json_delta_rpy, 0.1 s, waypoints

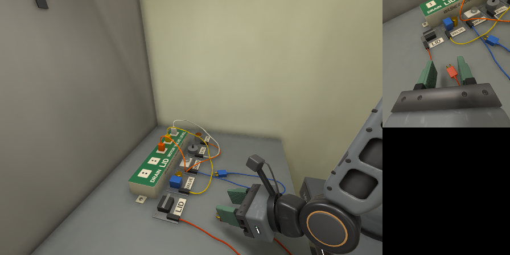R 408 134 69, 83 -30 -48, -35 -94 0, 46. Base. Camera 403 412 424, 27 -83 -48, -96 -29 -4

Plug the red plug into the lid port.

{"arm": {"position": {"x": 0.0, "y": 0.3, "z": -19.2}, "rotation": {"roll": 0.0, "pitch": 0.0, "yaw": -0.4}}, "base": {"forward": 0.2, "left": 0.0, "turn_left": 0.0}}
